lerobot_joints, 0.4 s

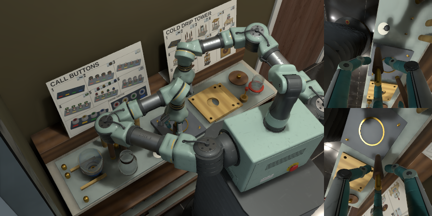R joints 101 0 -105 81 -104 92 -142, 495 71 167, 0 0 -100, 98 20 0, 37, tips 0 -26 146, 23 13 147, -23 13 146. L joints 76 45 -72 140 -136 129 99, 331 185 162, 0 0 -100, 61 79 0, 37, tips 0 26 146, 23 -13 146, -22 -13 146. Torso joints 331. Base. Camera -392 571 1345, 56 -25 -79, -41 -91 0
{"right_j1.pos": 101.3, "right_j2.pos": 0.3, "right_j3.pos": -105.1, "right_j4.pos": 80.5, "right_j5.pos": -104.0, "right_j6.pos": 92.3, "right_j7.pos": -141.8, "right_grip.pos": 26, "right_thumb_x.pos": 0.0, "right_thumb_y.pos": -26.2, "right_thumb_z.pos": 146.2, "right_index_x.pos": 23.2, "right_index_y.pos": 13.1, "right_index_z.pos": 146.7, "right_middle_x.pos": -23.5, "right_middle_y.pos": 13.5, "right_middle_z.pos": 146.1, "left_j1.pos": 76.3, "left_j2.pos": 45.4, "left_j3.pos": -71.8, "left_j4.pos": 140.2, "left_j5.pos": -136.4, "left_j6.pos": 128.7, "left_j7.pos": 99.2, "left_grip.pos": 26, "left_thumb_x.pos": 0.0, "left_thumb_y.pos": 26.1, "left_thumb_z.pos": 146.3, "left_index_x.pos": 23.2, "left_index_y.pos": -13.4, "left_index_z.pos": 146.1, "left_middle_x.pos": -22.4, "left_middle_y.pos": -13.1, "left_middle_z.pos": 146.3, "t1.pos": 331.3, "forward.pos": 0.0, "left.pos": 0.0, "turn_left.pos": 0.0}

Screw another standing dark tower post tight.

{"right_j1.pos": 101.5, "right_j2.pos": 0.1, "right_j3.pos": -105.6, "right_j4.pos": 80.3, "right_j5.pos": -103.4, "right_j6.pos": 92.0, "right_j7.pos": -148.0, "right_grip.pos": 27, "right_thumb_x.pos": 0.0, "right_thumb_y.pos": -26.2, "right_thumb_z.pos": 146.2, "right_index_x.pos": 23.4, "right_index_y.pos": 13.1, "right_index_z.pos": 146.8, "right_middle_x.pos": -23.9, "right_middle_y.pos": 13.7, "right_middle_z.pos": 146.2, "left_j1.pos": 72.7, "left_j2.pos": 44.6, "left_j3.pos": -67.3, "left_j4.pos": 140.4, "left_j5.pos": -140.5, "left_j6.pos": 134.5, "left_j7.pos": 122.1, "left_grip.pos": 26, "left_thumb_x.pos": 0.0, "left_thumb_y.pos": 26.2, "left_thumb_z.pos": 146.3, "left_index_x.pos": 22.5, "left_index_y.pos": -12.8, "left_index_z.pos": 146.2, "left_middle_x.pos": -22.3, "left_middle_y.pos": -13.2, "left_middle_z.pos": 146.3, "t1.pos": 331.3, "forward.pos": 0.0, "left.pos": 0.0, "turn_left.pos": 0.0}
